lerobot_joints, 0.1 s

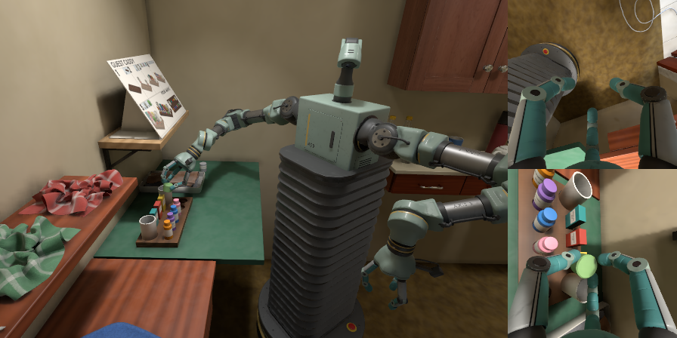R joints 31 71 -44 114 50 -51 118, 557 -387 953, 78 10 -61, 42 -82 39, 34, tips 0 -29 146, 16 9 144, -24 14 146. L joints 23 96 -51 138 95 -79 -50, 245 416 905, 0 0 -100, 50 87 0, 60, tips 0 38 146, 33 -19 146, -33 -19 146. Torso joints 411. Base. Camera 857 648 1511, -52 -74 -43, -82 57 4
{"right_j1.pos": 30.6, "right_j2.pos": 70.6, "right_j3.pos": -43.7, "right_j4.pos": 114.1, "right_j5.pos": 49.6, "right_j6.pos": -50.6, "right_j7.pos": 118.2, "right_grip.pos": 24, "right_thumb_x.pos": 0.0, "right_thumb_y.pos": -28.6, "right_thumb_z.pos": 146.3, "right_index_x.pos": 15.5, "right_index_y.pos": 9.5, "right_index_z.pos": 143.7, "right_middle_x.pos": -23.8, "right_middle_y.pos": 14.3, "right_middle_z.pos": 146.2, "left_j1.pos": 22.5, "left_j2.pos": 96.4, "left_j3.pos": -51.0, "left_j4.pos": 137.8, "left_j5.pos": 94.6, "left_j6.pos": -78.9, "left_j7.pos": -50.0, "left_grip.pos": 42, "left_thumb_x.pos": 0.0, "left_thumb_y.pos": 37.8, "left_thumb_z.pos": 146.5, "left_index_x.pos": 32.8, "left_index_y.pos": -18.8, "left_index_z.pos": 146.5, "left_middle_x.pos": -33.1, "left_middle_y.pos": -19.1, "left_middle_z.pos": 146.5, "t1.pos": 411.4, "forward.pos": 0.0, "left.pos": 0.0, "turn_left.pos": 0.0}

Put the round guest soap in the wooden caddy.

{"right_j1.pos": 32.2, "right_j2.pos": 71.6, "right_j3.pos": -45.6, "right_j4.pos": 116.7, "right_j5.pos": 56.0, "right_j6.pos": -56.8, "right_j7.pos": 118.7, "right_grip.pos": 14, "right_thumb_x.pos": 0.0, "right_thumb_y.pos": -23.3, "right_thumb_z.pos": 144.9, "right_index_x.pos": 15.6, "right_index_y.pos": 9.6, "right_index_z.pos": 143.6, "right_middle_x.pos": -18.8, "right_middle_y.pos": 7.3, "right_middle_z.pos": 143.5, "left_j1.pos": 22.5, "left_j2.pos": 96.4, "left_j3.pos": -50.9, "left_j4.pos": 137.8, "left_j5.pos": 94.6, "left_j6.pos": -78.9, "left_j7.pos": -50.0, "left_grip.pos": 42, "left_thumb_x.pos": 0.0, "left_thumb_y.pos": 37.9, "left_thumb_z.pos": 146.4, "left_index_x.pos": 32.8, "left_index_y.pos": -18.9, "left_index_z.pos": 146.4, "left_middle_x.pos": -33.2, "left_middle_y.pos": -19.2, "left_middle_z.pos": 146.4, "t1.pos": 411.4, "forward.pos": 0.0, "left.pos": 0.0, "turn_left.pos": 0.0}
